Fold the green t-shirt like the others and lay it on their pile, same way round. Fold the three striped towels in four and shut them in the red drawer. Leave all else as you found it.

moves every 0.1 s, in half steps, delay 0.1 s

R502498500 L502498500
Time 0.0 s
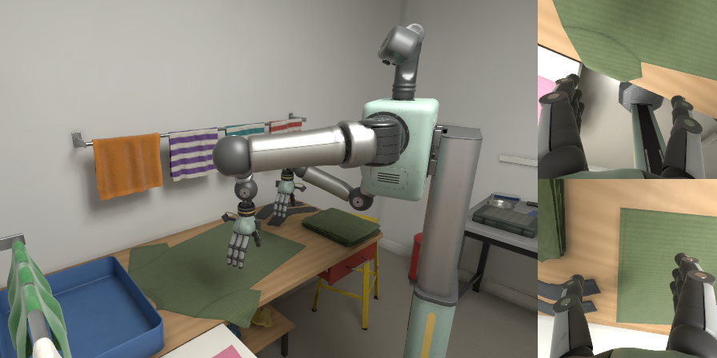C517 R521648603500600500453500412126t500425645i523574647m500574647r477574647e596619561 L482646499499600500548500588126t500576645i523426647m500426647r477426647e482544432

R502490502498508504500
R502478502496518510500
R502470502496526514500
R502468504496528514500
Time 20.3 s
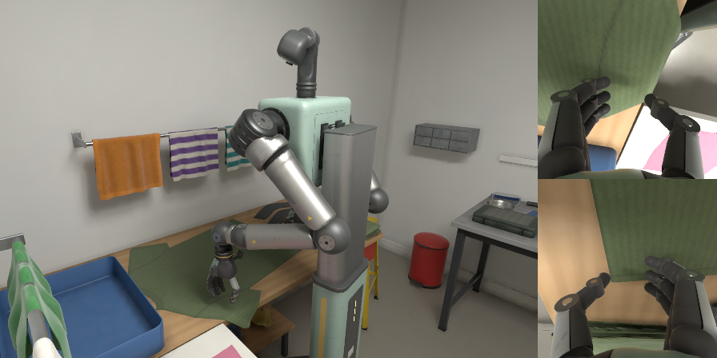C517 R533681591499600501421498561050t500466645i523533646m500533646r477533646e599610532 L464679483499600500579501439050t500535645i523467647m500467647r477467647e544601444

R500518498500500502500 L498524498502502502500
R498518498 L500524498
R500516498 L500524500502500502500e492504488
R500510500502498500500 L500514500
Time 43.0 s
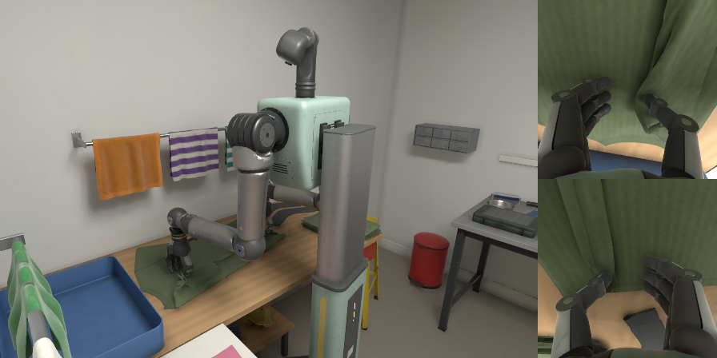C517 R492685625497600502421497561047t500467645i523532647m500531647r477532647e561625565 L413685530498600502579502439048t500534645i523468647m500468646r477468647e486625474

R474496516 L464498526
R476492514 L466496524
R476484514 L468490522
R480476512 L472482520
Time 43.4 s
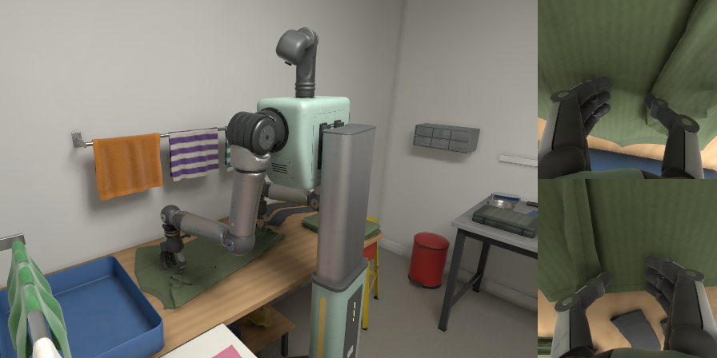C517 R485685629497600502421497561049t500466645i523533647m500533647r477533647e555624569 L404685536498600502579502439049t500534645i523467647m500467646r477467647e477623480

R482470510 L476470518
R484466510 L480460516
R486466510 L484456512
R488468506 L486456510
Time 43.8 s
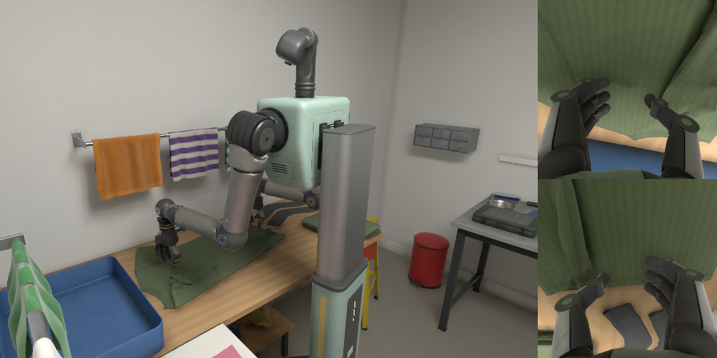C517 R481679632497600502421497561049t500466645i523533647m500533647r477533647e552623573 L399679541498600502579503439049t500534645i523467647m500467646r477467647e472622484

R490470504 L488458508
R494474502 L492466506
R498484500 L496480504
L500492500
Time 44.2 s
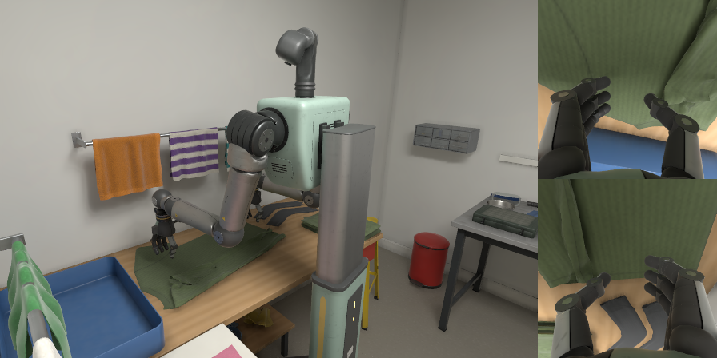C517 R479673634497600502421497561049t500466645i523533647m500533647r477533647e550623576 L396671543498600502579503439049t500534645i523467647m500467646r477467647e469621486

hold
hold
R500498500
hold
hold
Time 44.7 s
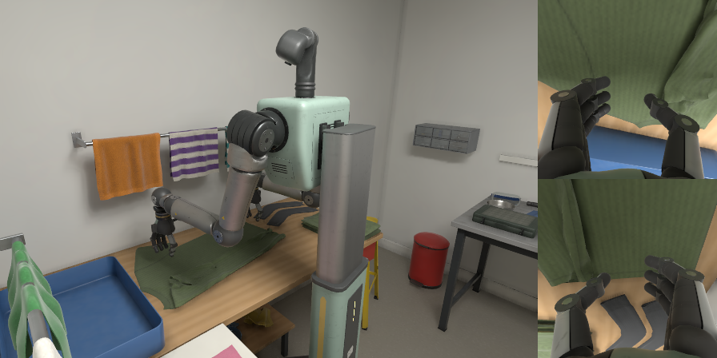C517 R479672634497600502421497561049t500466645i523533647m500533647r477533647e550623576 L396670543498600502579503439049t500534645i523467647m500467646r477467647e468620487

R502498498 B501500500
B503500500
B505500500
B506500500
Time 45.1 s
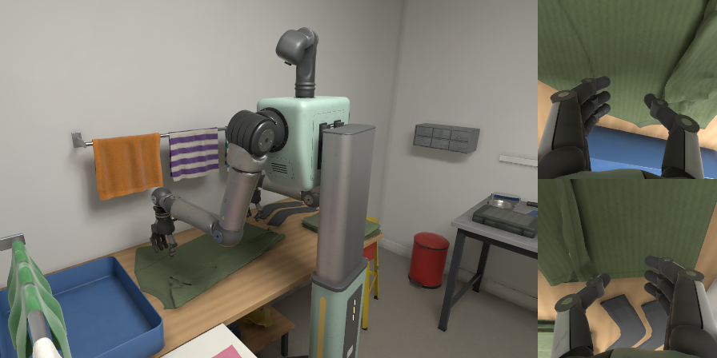C517 R478672634497600502421497561049t500466645i523533647m500533647r477533647e549623576 L395670543498600502579503439049t500534645i523467647m500467646r477467647e468620487

B507500500
B508500500
B508500501
B509500501
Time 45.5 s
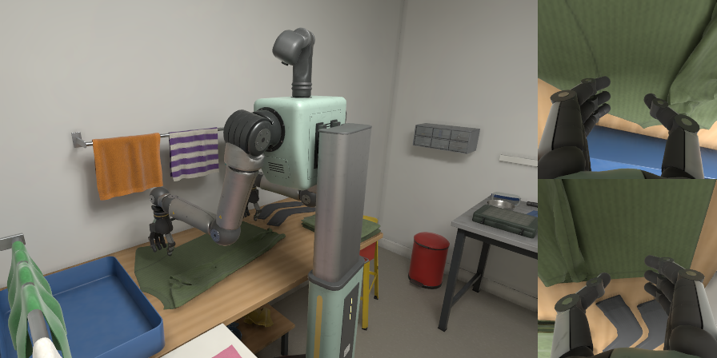C517 R476672636497600502421497561049t500466645i523533647m500533647r477533647e547623578 L393670545498600502579503439049t500534645i523467647m500467646r477467647e466620489

B510500500
B510500500
B510500500
B510500500
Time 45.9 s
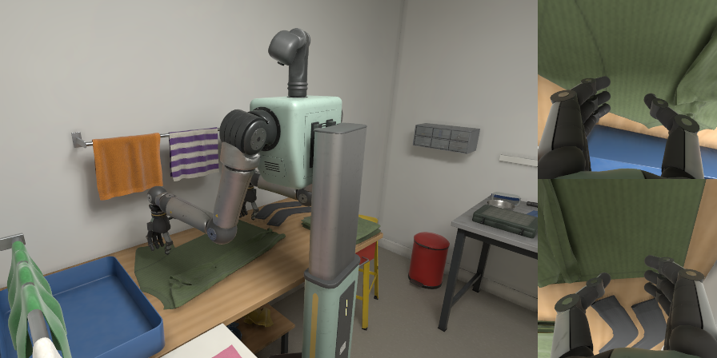C517 R472672638497600502421497561049t500466645i523533647m500533647r477533647e544623581 L389670548498600502579503439049t500534645i523467647m500467646r477467647e462620491

B510500500
B509500501
B508500501
B507500500
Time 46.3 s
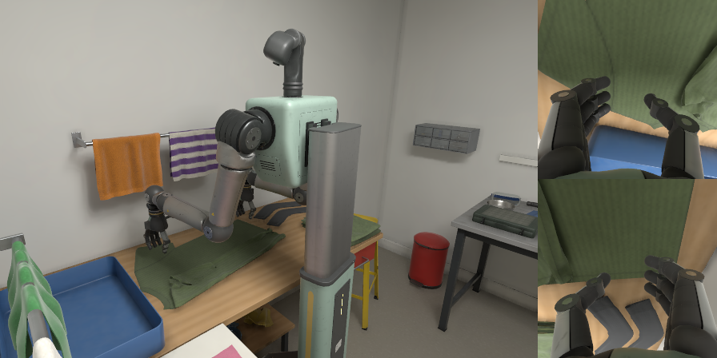C517 R469672641497600502421497561049t500466645i523533647m500533647r477533647e540623583 L386670550498600502579503439049t500534645i523467647m500467646r477467647e459620494

B507500500
B505500500
B503500500
B502500500
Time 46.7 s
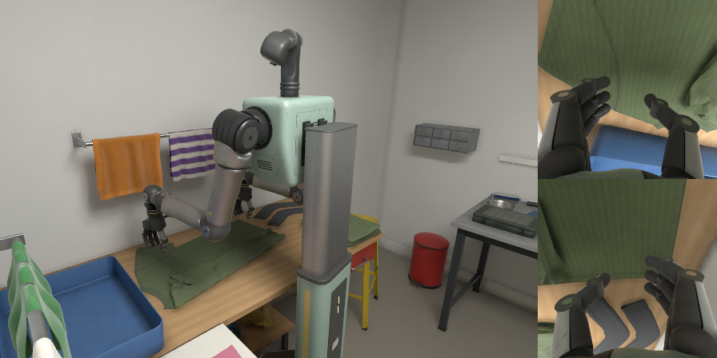C517 R466672643497600502421497561049t500466645i523533647m500533647r477533647e538623585 L384670552498600502579503439049t500534645i523467647m500467646r477467647e457620496

hold
hold
hold
hold
hold
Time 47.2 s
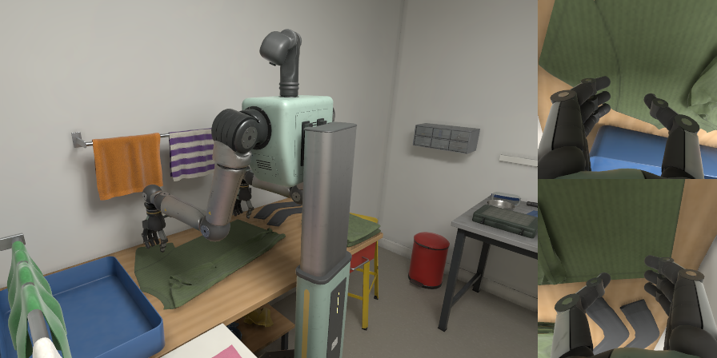C517 R466672643497600502421497561049t500466645i523533647m500533647r477533647e537623586 L383670552498600502579503439049t500534645i523467647m500467646r477467647e456620496

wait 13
R502504498 L502504498
R502518498e496518502 L502518498e498516502
R502534498e496536502 L502534498e496534502
R500542500e496542502 L502542500e496542502
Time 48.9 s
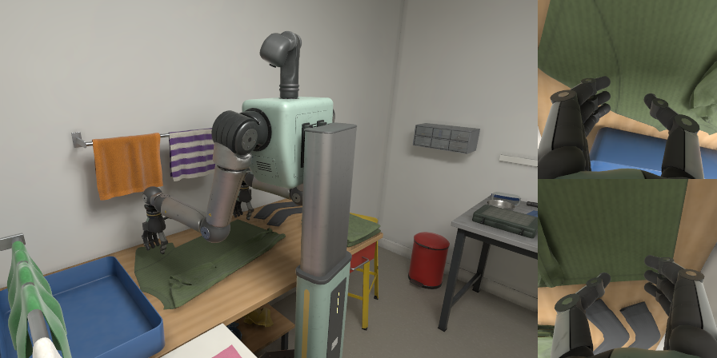C517 R466675643497600502421497561049t500466645i523533647m500533647r477533647e537624585 L383673552498600502579503439049t500534645i523467647m500467646r477467647e457622496

R500542500e496540502 L500542500e496540502
R502536500e498540502 L500536500e498540502
R502522498e498532502 L502520498e498532502
R502506498
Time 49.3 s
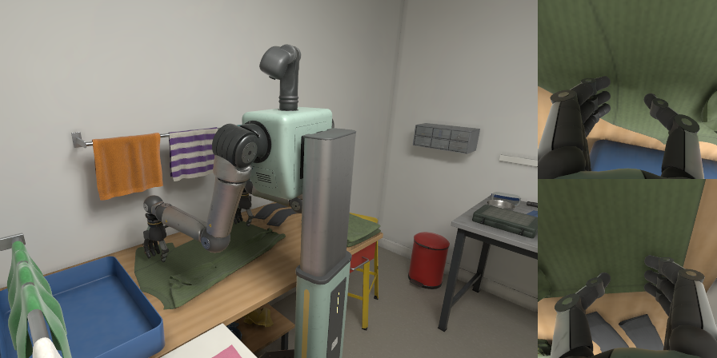C517 R466684643497600502421497561049t500466645i523533647m500533647r477533647e537634585 L383682552498600502579503439049t500534645i523467647m500467646r477467647e456631496

hold
hold
hold
L500500500
R498498502 L496500504t500501500i500499500m500499500r500499500
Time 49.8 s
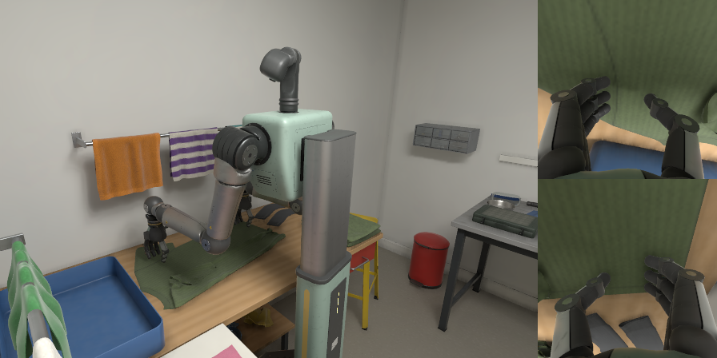C517 R466685643497600502421497561049t500466645i523533647m500533647r477533647e537635585 L383682552498600502579503439049t500534645i523467647m500467646r477467647e456633496

R494498508 L488500514
R490498512 L478500524t500502500i500498500m500498500
R486498516 L468500534r500499500
R484498520t500499500m500501500r500501500 L464502538500500502500t500502500i500498500m500498500r500498500
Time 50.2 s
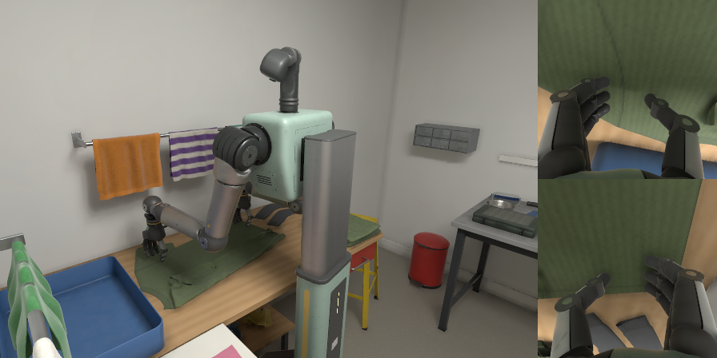C517 R465684645497600502421497561049t500466645i523533647m500533647r477533647e536635587 L381682555498600502579503439050t500535645i523467647m500467646r477467647e453632498

R482498522502500502500 L461502543t500502500
R482498522 L461502543502500502500t500503500i500498500m500498500r500497500
R482496522 L461502545t500502500r500498500
R482496522t500499500i500501500 L461502543502500502500t500503500i500498500m500498500r500498500
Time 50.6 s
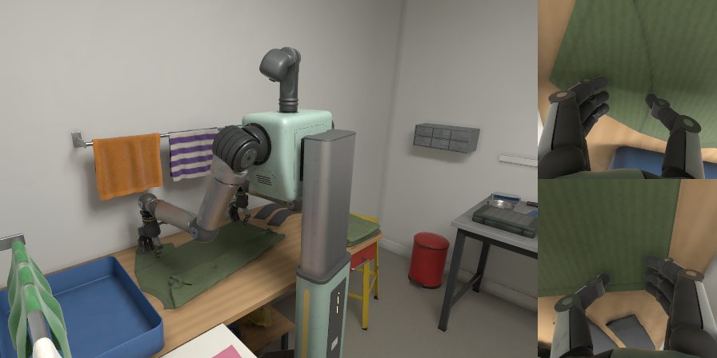C517 R461684650497600502421496561050t500465645i523533647m500533647r477533647e531633590 L372683565497600502579503439054t500537645i523465647m500465646r477465647e444626506

R482498520 L463500540t500502500i500498500m500498500
R484498516500502502500 L466500534t500502500i500498500m500498500r500498500
R488498514 L472500528
R492500510 L482502520
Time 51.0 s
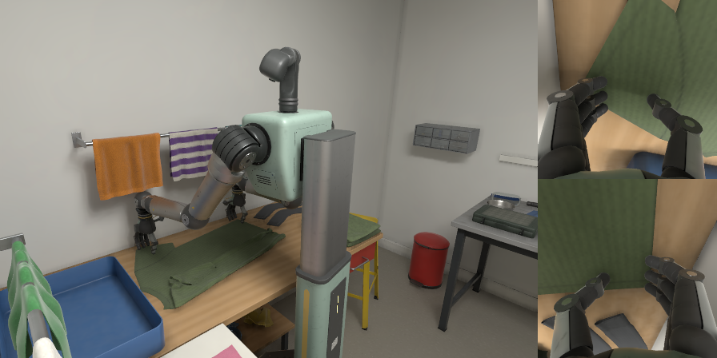C517 R456684654496600502421496561051t500465645i523533647m500533647r477533647e526631593 L364684574497600503579504439058t500539645i523463647m500463646r477463647e435618514

R498506504502500500500 L492506510502500502500
R500510500 L498510502
R502512500 L500510498
R502512500 L500510500
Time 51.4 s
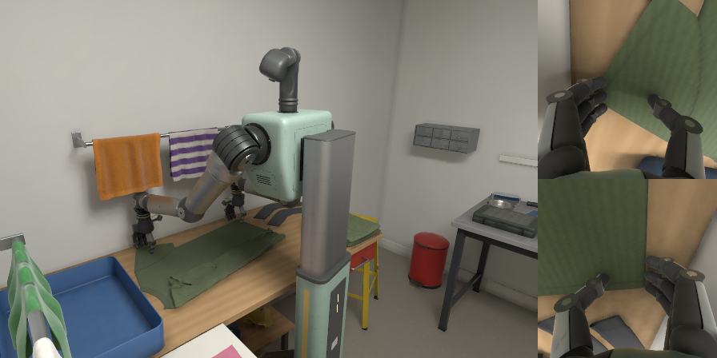C517 R455686656496600503421495561051t500465645i523534647m500533647r477533647e525631594 L361686577496600503579505439059t500539645i523462647m500462646r477462647e432614517

R500512500 L500512500
R500508500 L500510500
R500506498
hold
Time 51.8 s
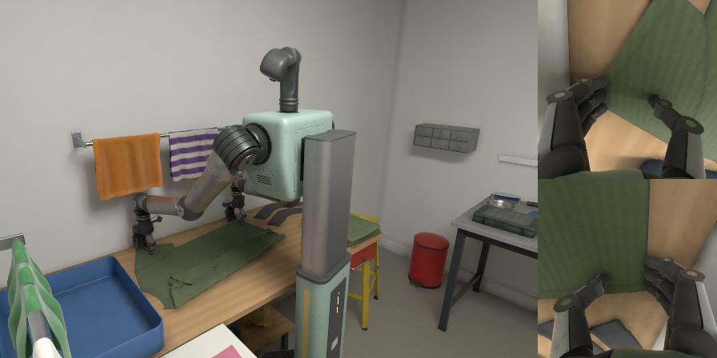C517 R455688656496600503421495561051t500464645i523534647m500533647r477533647e525631594 L360687578497600503579505439060t500540645i523462647m500462646r477462647e431612519

hold
R500506500500500500500 L502508498498500500500
R500504498498500498500t500501501i500498500m500499500r500498500 L502508498498500498500t500498500i500502500m500502500r500502500
R502504498t500502500i500499500r500499500 L504508496t500496500
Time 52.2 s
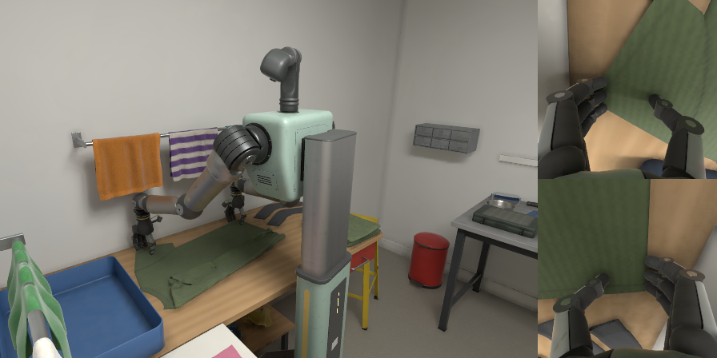C517 R455688656497600503421496561052t500464644i523534647m500533647r477533647e524630595 L360687578497600502579503439060t500540645i523462647m500462646r477462647e430611519

R504504498t500507499i500496499m500496499r500496499 Lt500488499i500506500m500506500r500506500
R506504496502500502500t500517497i500492499m500491499r500492499 L506506494t500477496i500511499m500511499r500511499
R506504496t500526492i500487497m500486497r500487497 L506506494t500468491i500517497m500516497r500516497
R504502496t500528491i500484497m500485497r500485497 L506506496t500471491i500517497m500516497r500516497
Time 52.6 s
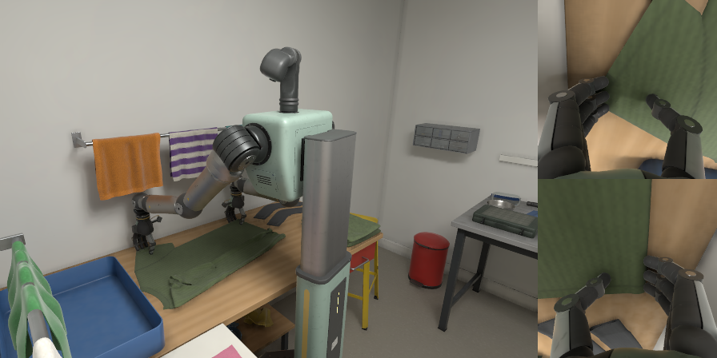C517 R455688656498600502421497561044t500469644i523530646m500530646r477530646e524630595 L361688577498600502579502439048t500533644i523467646m500467646r477467647e430611519

Rt500521493i500486497m500487497r500486497 L506504496500500502500t500482495i500513498m500513498r500513498
R504498498t500510498i500491499m500492499r500491499 L508502494t500495501
R506498496t500502501i500496500m500495500r500496500 L510502492t500502504i500503501m500503501r500504501
R506498496t500496503i500501501m500499501r500501501 Lt500507504i500499501m500499501r500499501
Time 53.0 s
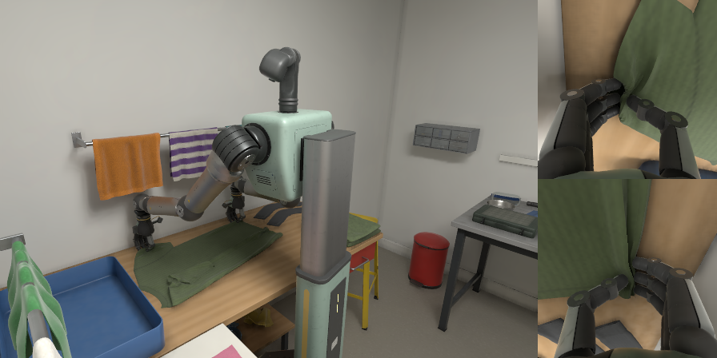C517 R456689656497600502421496561005t500493637i523514643m500516643r477514643e525631594 L361688577497600502579504439007t500508638i523483643m500483644r477483644e431613518

R504498496t500490505i500505502m500503502r500505502 L508500494500500500500t500511504i500496502m500496502r500496502
R504500496t500486506i500507503m500506502r500507503 L508502494t500514504i500494502m500494502r500493502
R504500496500500502500t500489505i500504502m500504502r500504502 L508502494500500500500t500510504i500496502m500496502r500496502
R504500496t500490505r500502502 Lt500509504i500497503m500497502
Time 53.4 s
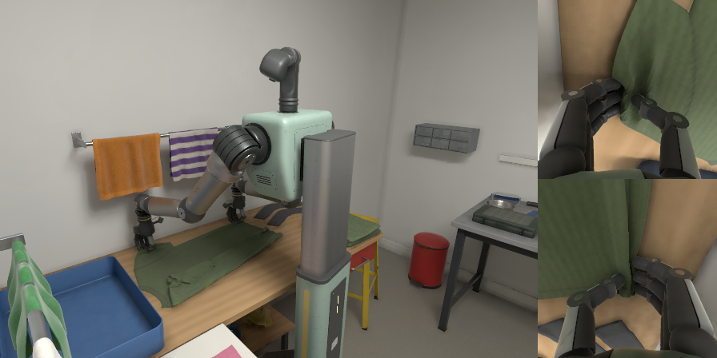C517 R456688655497600502421496561012t500487641i523517645m500517645r477517645e526631593 L362688576497600503579504439017t500516642i523482645m500481645r477481645e433614517

R506502496t500497502m500499500 L506504494500500500500t500505503i500498502m500499501r500500501
Rt500506499i500495499m500495499r500496499 L508506494
R506504496502500500500t500513495i500491497m500491497r500492497 L508508494t500493498i500504498m500505498r500505498
Rt500521490i500487496m500487496r500487495 L508508492500500500500t500483493i500511496m500511496r500511496
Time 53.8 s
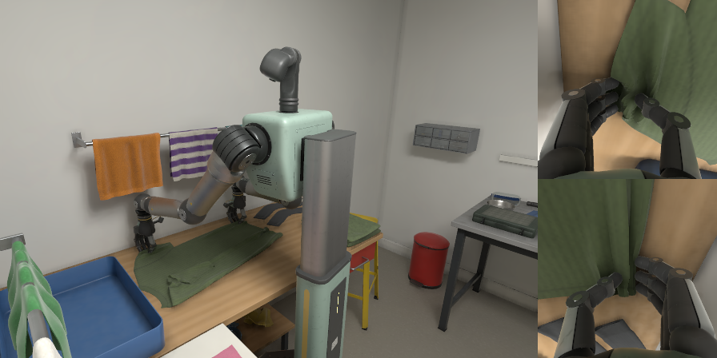C517 R457688655496600502421495561016t500484643i523519646m500518646r477519647e526632593 L362688576496600503579505439023t500520644i523479647m500479647r477479647e433615516

R504500498t500521489i500487495m500487495r500487495 L510506492t500474487i500516494m500516494r500516494
R504500498i500490497m500489497r500490497 Lt500478489i500513496m500513496
R504500496t500514493i500493498m500488496r500493498 L506502496t500485493i500509498m500510498r500510498
R504498496i500495499m500486496 L506500496500500502500i500506499m500512497r500506499
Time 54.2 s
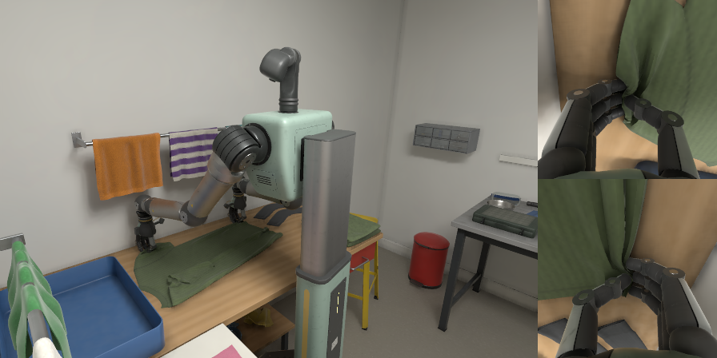C517 R458688654496600503421495561000t500497639i523506642m500513645r477506642e527632592 L363688575496600503579505439000t500504638i523492642m500487644r477492642e435617515

R504498496t500513493i500495499r500496499 L508500494m500513496
R504500496t500514493m500484495r500497500 Lt500489494i500504499m500515495r500504499
R504500498t500514492i500495498r500497499 L506502494t500489494i500504499r500504499
R504500498m500483494r500497499 Lt500488494m500516495
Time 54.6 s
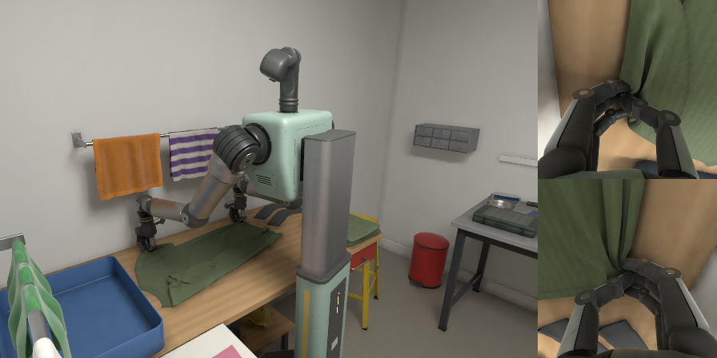C517 R458688654496600503421495561000t500498639i523503642m500514646r477502641e528632591 L364688575495600503579506439000t500501638i523497642m500485645r477497641e436618514

Rt500514491i500495498m500482493r500496499
Li500503499m500517494r500503499
Lt500488493i500504499m500518494
Rt500515491i500496499m500481493 Lt500487493
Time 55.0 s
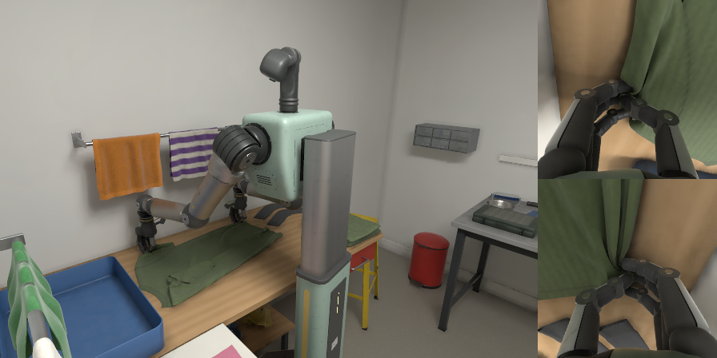C517 R459688654496600503421495561000t500499639i523501642m500515646r477500642e528632591 L364688574495600503579506439000t500500639i523499642m500485646r477500641e436618514

Lr500502500
Lm500519494r500503500
Ri500496498r500497499 Lt500486492i500504499
Ri500495498m500480493 Lm500520493r500503499
Lt500485491r500503499
Rt500515491 Li500504499m500521493r500503499
Rr500497499 Li500504498
Rt500516490 Lt500485490
R502498500 L506498496500500500500t500484490i500504498m500522492r500502499
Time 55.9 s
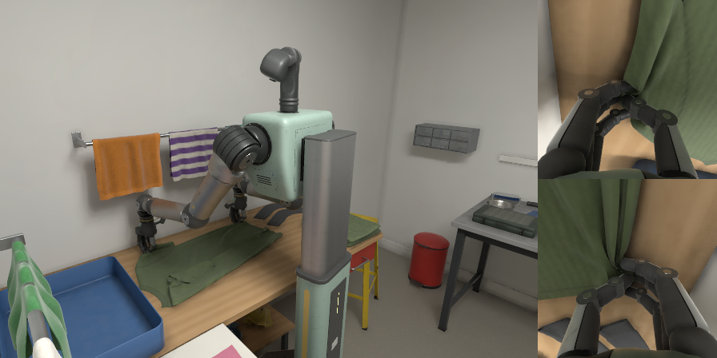C517 R459688653496600503421495561000t500499640i523500642m500515647r477500642e528632591 L365688574495600504579506439000t500500640i523501642m500485647r477504641e436618514

R502494500m500479492 L510486492502500502500
R502488498i500495498r500497498 L514474488504500504500r500502499
R504482496t500516490 L516464486504500506500i500503499
R508480496 L520462484504500508500m500523491
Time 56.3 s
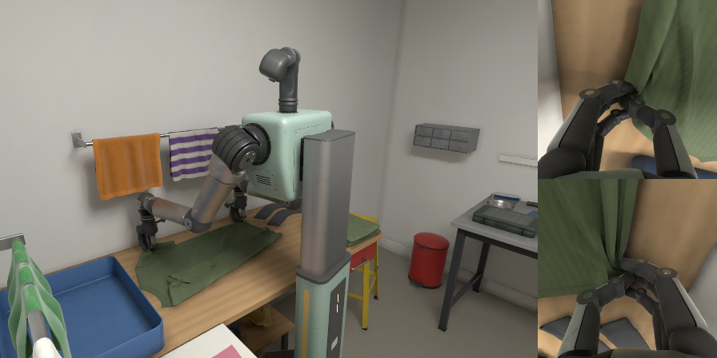C517 R459687653496600503421495561000t500499640i523499642m500515647r477499642e529633591 L366684573493600506579509439000t500498639i523503641m500485648r477505641e439622511

R508480496r500497499 L524462484506500508500
R508482496t500516490 L528462480506500506500r500501500
R510482496 L532464478504500506500t500485491i500502499
R510482494m500478492 L536464474502500506500r500501500
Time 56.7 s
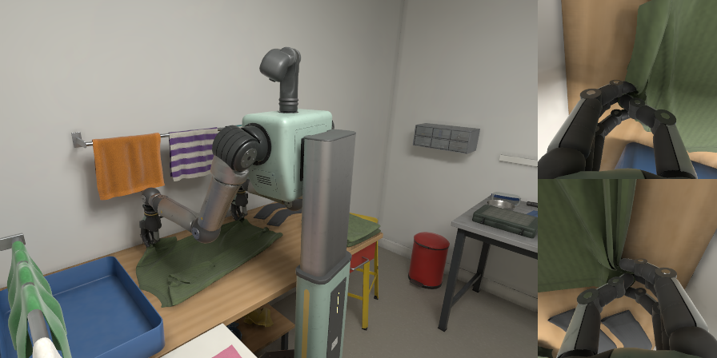C517 R460683653496600503421495561000t500500640i523499642m500515647r477498642e530633591 L372676569487599510578516440000t500498639i523504641m500485648r477505640e447627505

R514484492i500496498 L542464469502500504500
R516484490t500516490r500497499 L550464463t500485490i500503499m500524490r500502499
R518482488 L557464459502502500500m500525490
R522484486t500517490m500477491 L559468455502502502500
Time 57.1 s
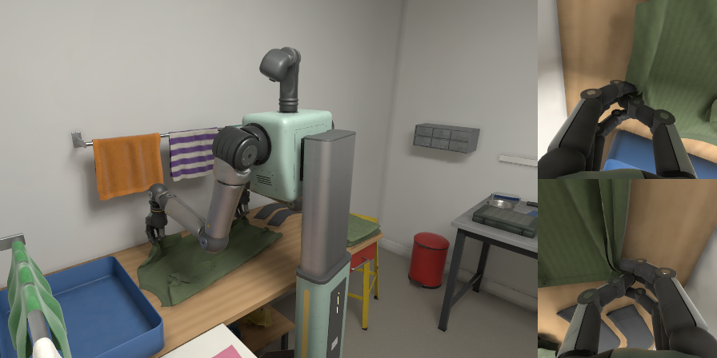C517 R463679651496600503421495561000t500500640i523498642m500515648r477498642e533634590 L381668562485598512578519440000t500497640i523505641m500484649r477506640e455632497

R524488486 L561476453t500485490r500501500
R522492486t500517489i500496498 L561486455
R522498486r500497498 L559496457
R522502486i500495498m500476490 L557506455498498496500
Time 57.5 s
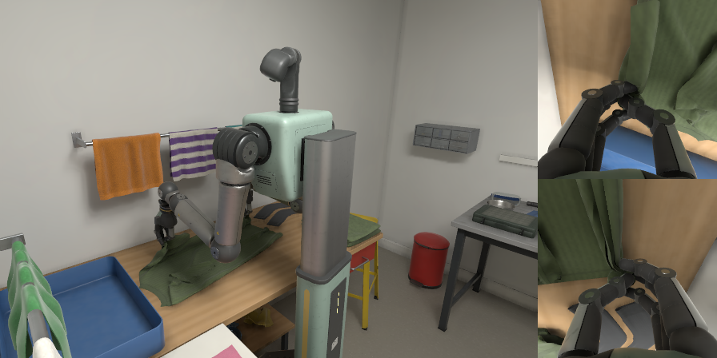C517 R468677648496600503421495561000t500501641i523498642m500516648r477497641e537635588 L394664552484598513577521440000t500497640i523506641m500484649r477507640e466636488

R522506486 L557514455496498494500
R520508488 L555520457496500494500
R520510486r500498499 L553522461
R520510488 L550522465496500496500
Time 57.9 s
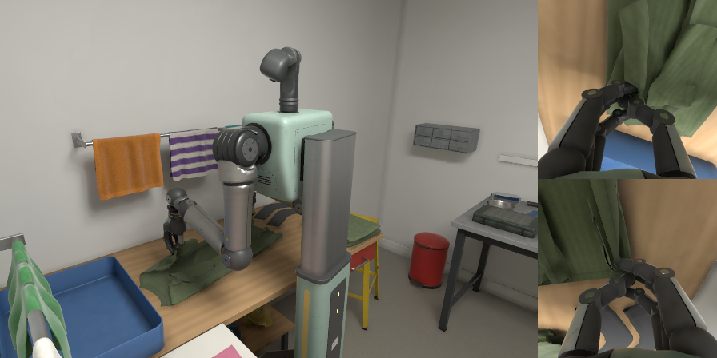C517 R472679645496600503421495561000t500501641i523497642m500516648r477496641e541636585 L406667542487599510578517440000t500497640i523506641m500484649r477507640e476637478

R518510488 L544524467496500494500
R514510490 L538526472496500494500
R514512490 L534528476496500494500
R512510492 L528528480496500494500
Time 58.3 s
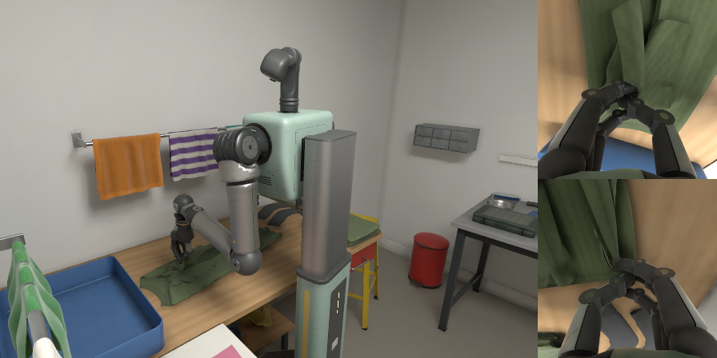C517 R475681642496600503421495561000t500501641i523497642m500516648r477496640e544637582 L415673535490599507579512439000t500497640i523505641m500484649r477507640e484637471

R510510494 L524530482496500494500
R508510494 L522528484496500494500i500502499
R508510492 L518526486496500494500
R506506494 L512518490m500526490
